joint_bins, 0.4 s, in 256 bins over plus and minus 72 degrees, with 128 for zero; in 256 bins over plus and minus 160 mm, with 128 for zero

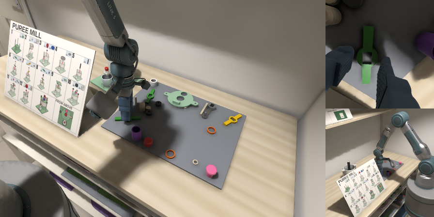R joints -6 35 120 -4 30 -109, 473 34 41, -8 -5 -100, -87 -48 9, 38. Torso joints 234. Base. Camera 113 -322 546, 64 36 -68, 54 -84 6

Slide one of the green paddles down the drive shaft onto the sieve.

128 130 128 128 127 128 108 128 128 128 128
